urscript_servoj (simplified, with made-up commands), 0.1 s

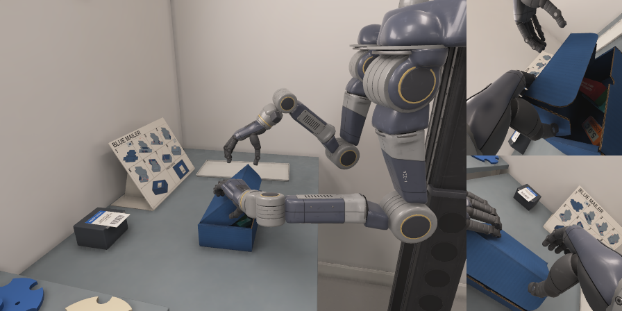R joints -9 14 -17 115 -5 -86 16, 456 -49 1029, 9 7 -99, 98 18 10, 73, tips 15 3 124, 21 91 125, 4 91 125, -12 91 122, -28 93 108. L joints 19 -8 -7 97 73 -57 -95, 463 93 942, 54 -36 -77, -42 67 -61, 61, tips 14 -10 124, 20 -89 125, 4 -83 125, -13 -80 122, -27 -82 109. Torso joints 697. Base. Camera 225 850 1388, 26 -90 -35, -96 -27 -3
right: servoj([-0.1529, 0.2382, -0.3001, 2.0110, -0.0841, -1.5033, 0.2774])
right: rq_move(61)
right: set_thumb([0.015, 0.003, 0.124])
right: set_index([0.021, 0.091, 0.125])
right: set_middle([0.004, 0.091, 0.125])
right: set_ring([-0.012, 0.091, 0.122])
right: set_little([-0.028, 0.093, 0.108])
left: servoj([0.3295, -0.1468, -0.1298, 1.6887, 1.2749, -1.0006, -1.6597])
left: rq_move(93)
left: set_thumb([0.014, -0.010, 0.124])
left: set_index([0.020, -0.089, 0.125])
left: set_middle([0.004, -0.083, 0.125])
left: set_ring([-0.013, -0.080, 0.122])
left: set_little([-0.027, -0.082, 0.109])
set_torso([0.697])
set_base([0.000, 0.000, 0.0000])

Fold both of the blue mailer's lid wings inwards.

right: servoj([-0.2832, 0.2660, -0.3842, 1.9656, -0.3086, -1.5726, 0.5182])
right: set_index([0.021, 0.090, 0.125])
right: set_little([-0.028, 0.092, 0.108])
left: servoj([0.3402, -0.1356, -0.1117, 1.6996, 1.2703, -1.0353, -1.6450])
left: rq_move(96)
left: set_thumb([0.015, -0.010, 0.124])
left: set_index([0.021, -0.086, 0.125])
left: set_middle([0.004, -0.084, 0.125])
